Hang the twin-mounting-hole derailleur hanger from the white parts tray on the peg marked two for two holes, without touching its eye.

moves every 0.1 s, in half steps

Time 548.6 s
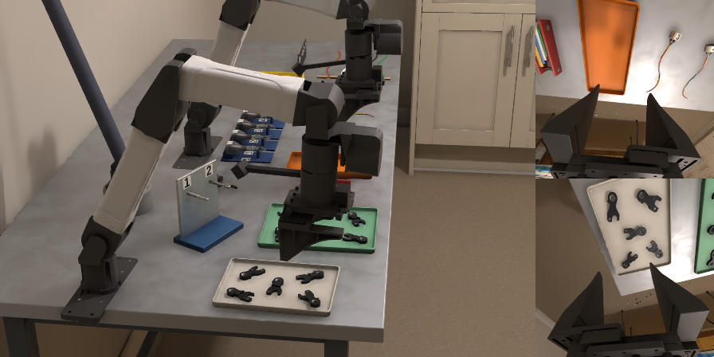C525 R504679571497600501521500598075 L535680715498600500521500598075

hold
R499500506503494494500
R498498518508486485500
R491496529511478475500
R488494537512472467500
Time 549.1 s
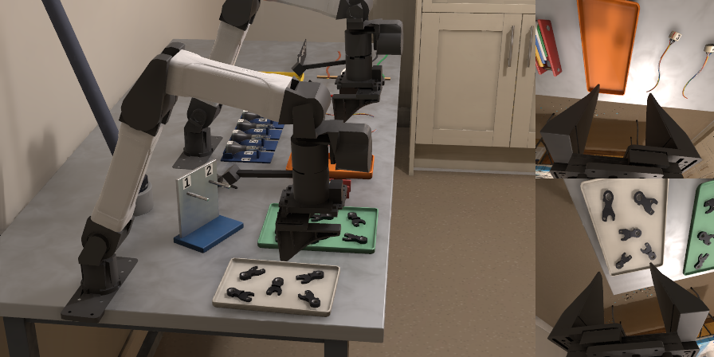C525 R504680574508600506511493599075 L535680715498600500521500598075

R485496541512466463500
R483500542512464463489
R481504542512464463500
R479508542510464463488
R477510542508464463500
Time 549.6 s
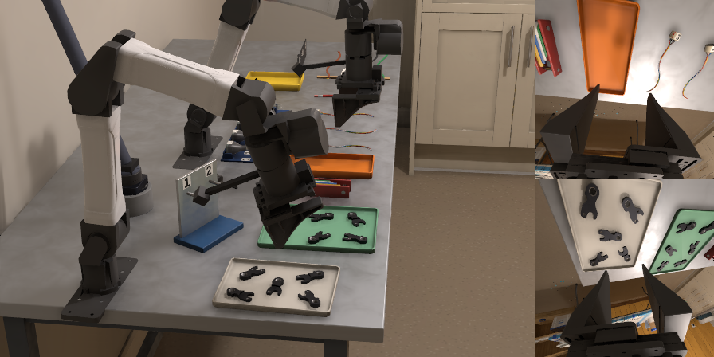C525 R500681584534592522478485596053 L535680715498600500521500598075

R477512542506464462488
R477516540505464460500
R475520539503464460500
R473530541503464460500
R473538539502464462500
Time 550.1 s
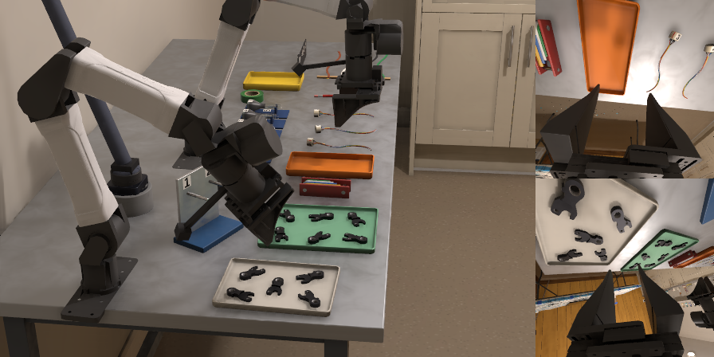C525 R494686593553576537448495585041 L535680715498600500521500598075

R478544532501472470500
R486542520500482482500
R495530511501490490500
hold
hold
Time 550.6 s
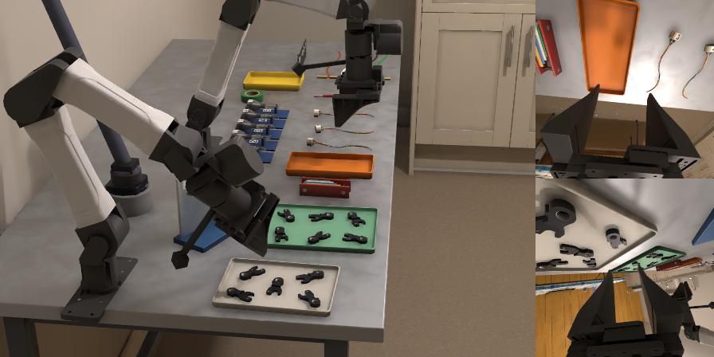C525 R491693596557570543439501579041 L535680715498600500521500598075

R498502504
hold
R498514502498500500500
R498532498496504504500
R498542496495506505500
R498540498
R498528500498502502500
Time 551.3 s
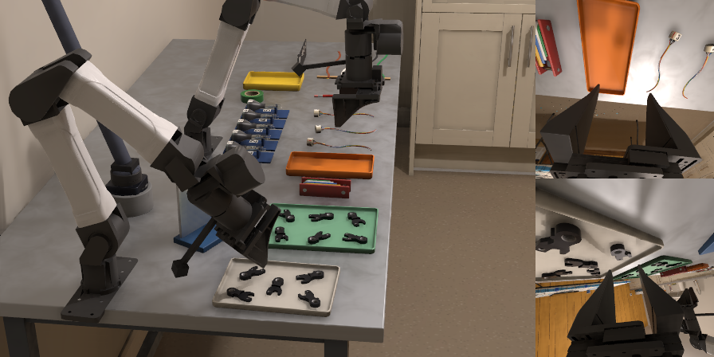C525 R492699595557572540441501581041 L535680715498600500521500598075

R498516502
hold
hold
R498516504
R499522508
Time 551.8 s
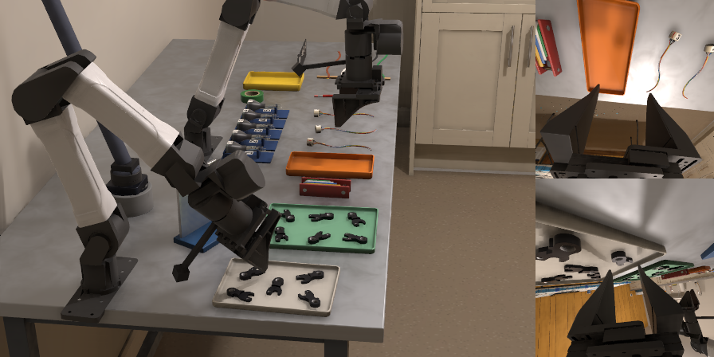C525 R492701596557572539441502581041 L535680715498600500521500598075

R497524506
R498518502
R498514502
hold
R494510501500500504474
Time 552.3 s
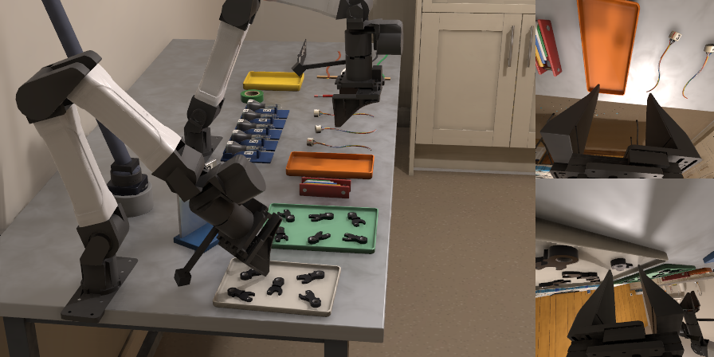C525 R492703596558571539441503581039 L535680715498600500521500598075

hold
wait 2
R494506501
R496486502500500502500
R500462500500500500500
R502442500
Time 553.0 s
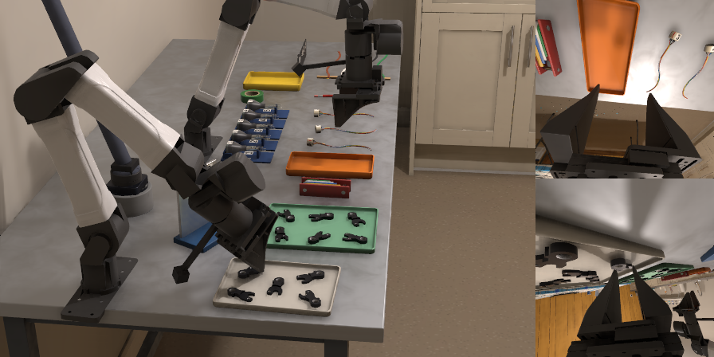C525 R491701596557572539442502581024 L535680715498600500521500598075

R506434503498500496500
R504452502
R504474500
R502490500
hold
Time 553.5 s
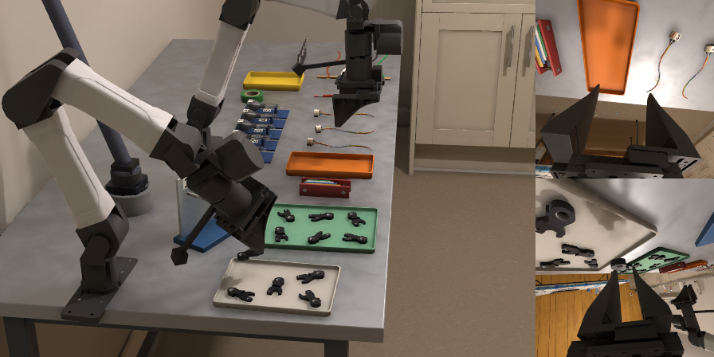C525 R492693596557572539441503581024 L535680715498600500521500598075

R504492502502500500500
R501496510507504511500
R496500520513508524500
R493500527520514537500
R492494531523518543500
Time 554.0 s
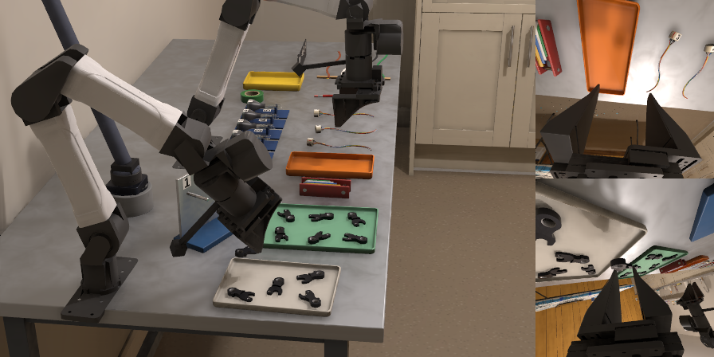C525 R491693599549576542447488584024 L535680715498600500521500598075

R494488534523520545500
R494484534521522547500
R494484534519522548500
R494484534517522548500
R496484534515524548500
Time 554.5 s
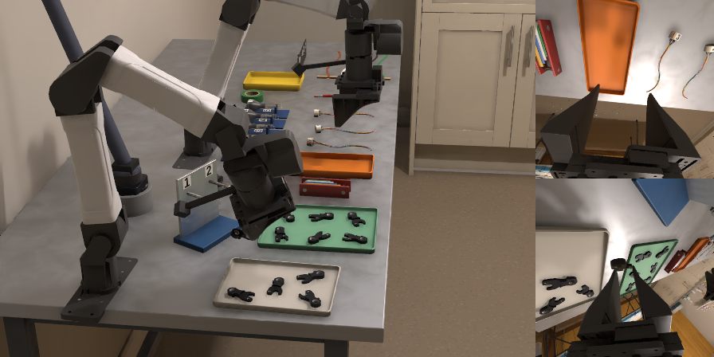C525 R489690606526584548474458587024 L535680715498600500521500598075

R498484534513524548500
R500484534510524550500
R502486534510524550500
R502486534508524549500
R504488533504524549500
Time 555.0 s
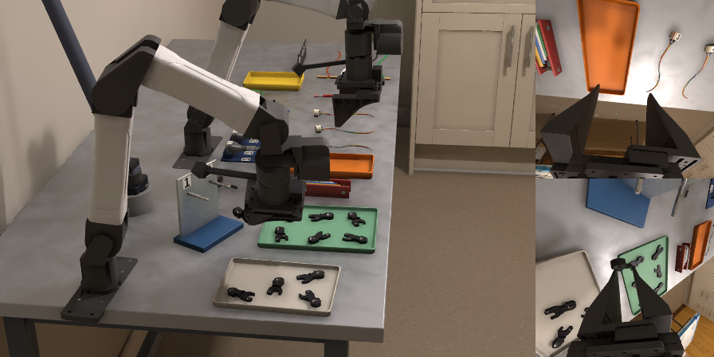C525 R489687614501585552513448585024 L535680715498600500521500598075

R506490533502524551500
R510494533500524550500
R510496533500524550500
R510498533498524552500
R508502535496520552500
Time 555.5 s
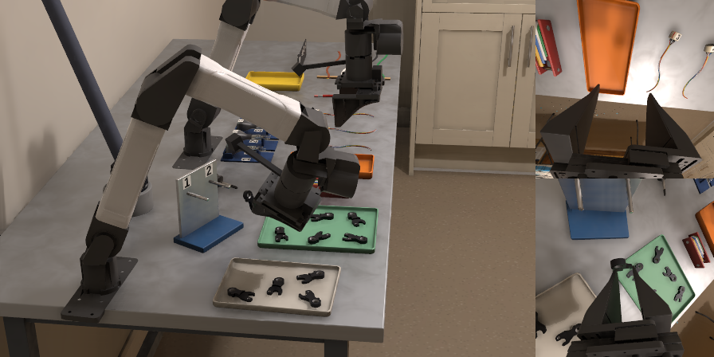C525 R490686621476581554549462578024 L535680715498600500521500598075

R502506538494516552500
R491508541497508544500
R479508540500502534500
R474508531501496522500
R475508521504494515500
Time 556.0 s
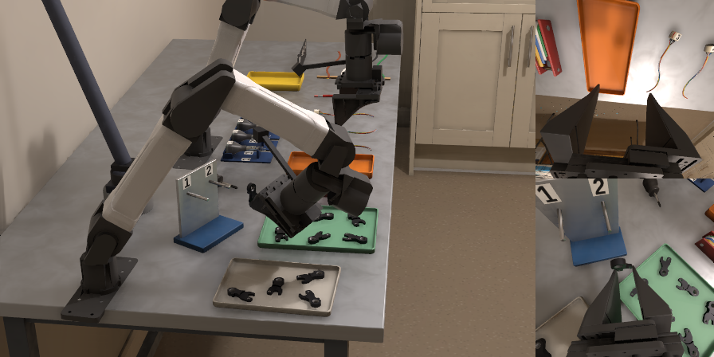C525 R488687629455572553562482576024 L535680715498600500521500598075

R482508512
hold
hold
R494504503502498504500
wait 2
R484510512502494502500
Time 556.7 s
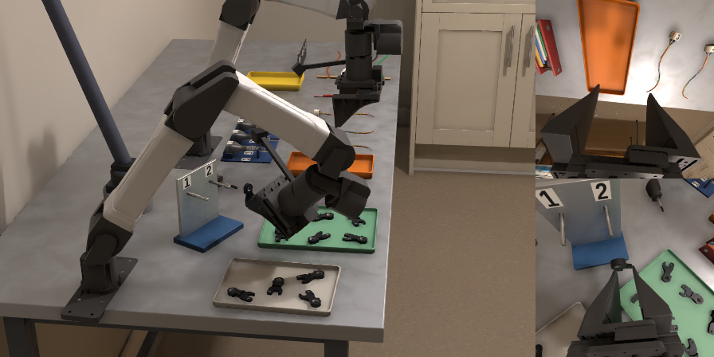C525 R486688630453570553561482577024 L535680715498600500521500598075

R474518519502490498500
R467516522502488498500
R472506519502490498500
R478496518502494498500
R484492514502498498500
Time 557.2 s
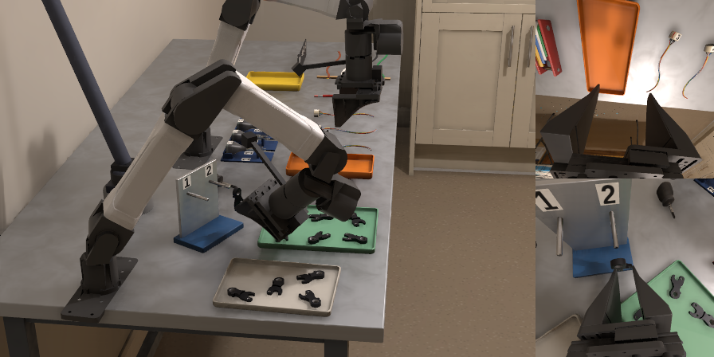C525 R480692634448569550555483581024 L535680715498600500521500598075

R489492511
hold
hold
hold
R497492508
R493490511
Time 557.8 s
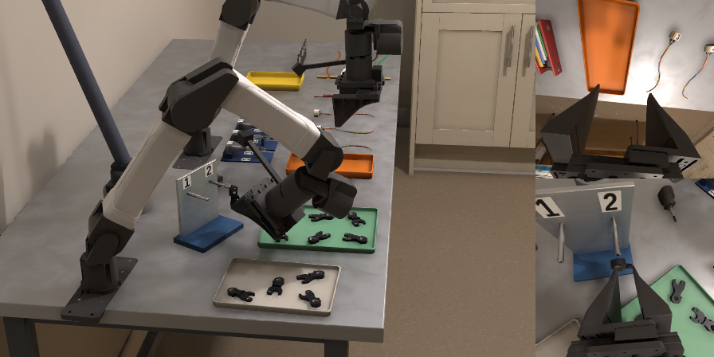C525 R479691635448569550555483582024 L535680715498600500521500598075

R493492511
R493494511
R491494509
R491492509
R491494509
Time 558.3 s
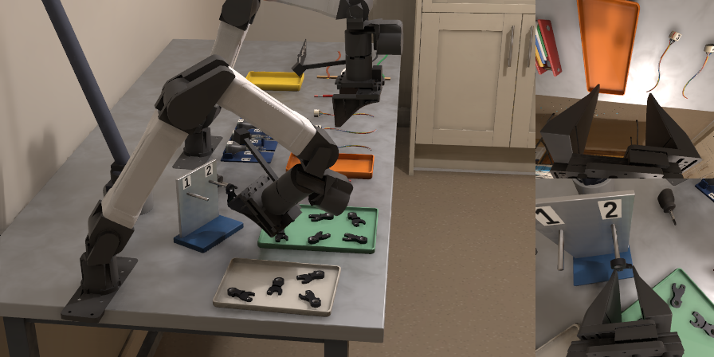C525 R477691636448569550555482581024 L535680715498600500521500598075

hold
hold
hold
R491494509
R484494514
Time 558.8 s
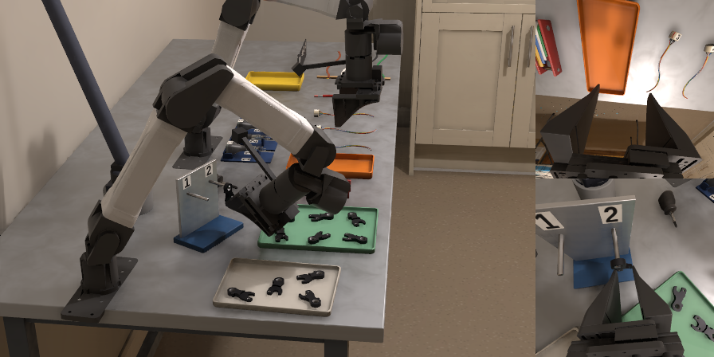C525 R476691637448569550555482581024 L535680715498600500521500598075

R480496516
R482496516
R484496514
R489498511
hold
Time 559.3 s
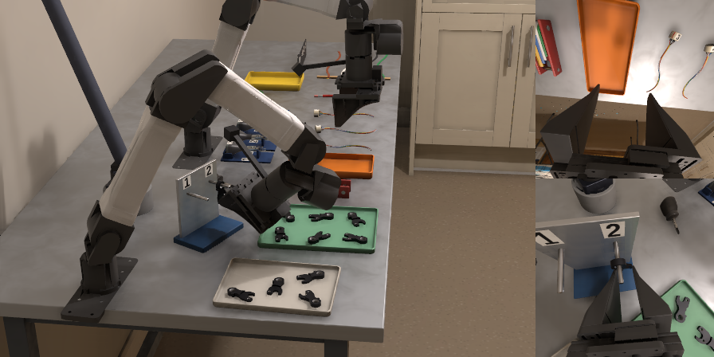C525 R472691640448569550556482581024 L535680715498600500521500598075

hold
R498498504500500498500
hold
hold
R498496504502500498523
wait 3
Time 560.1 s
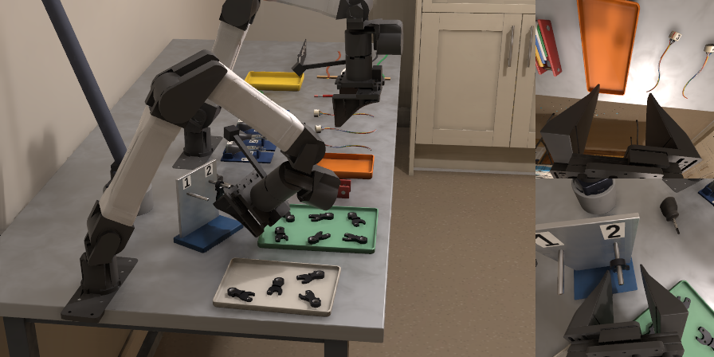C525 R472691640448569550556483581047 L535680715498600500521500598075

R502498500500500498500
R511500491500500500500
R526504481498498502500
R548502467
R561500457498500500500
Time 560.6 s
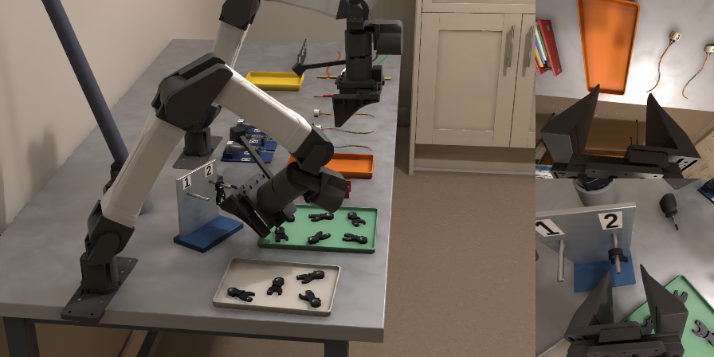C525 R477691637447569550555483582047 L535680715498600500521500598075

R562494455496504496500
R555488458495508493500
R544478467493512491500
R533474476493512491500
R520480486495508493500
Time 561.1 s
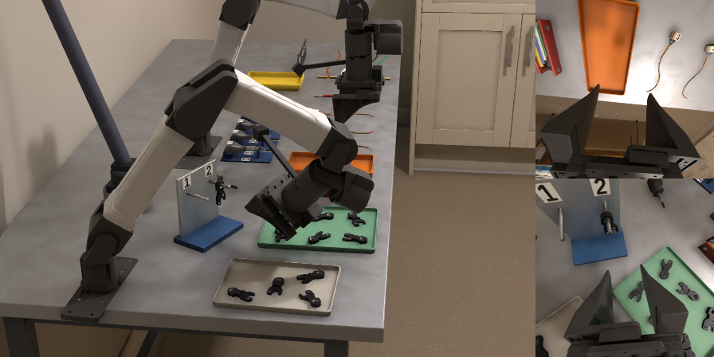C525 R489687628455574550560483578047 L535680715498600500521500598075

hold
hold
hold
hold
hold
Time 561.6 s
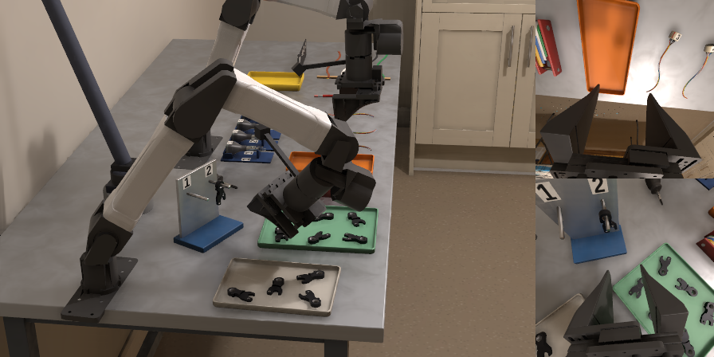C525 R489687628456574550561483578047 L535680715498600500521500598075

hold
hold
hold
hold
hold
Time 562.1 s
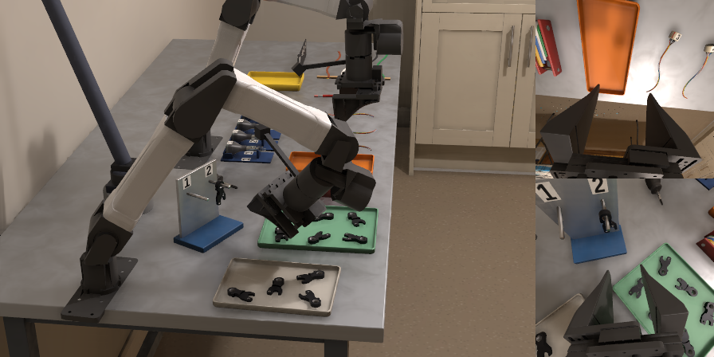C525 R489687628456574550561483578047 L535680715498600500521500598075

done
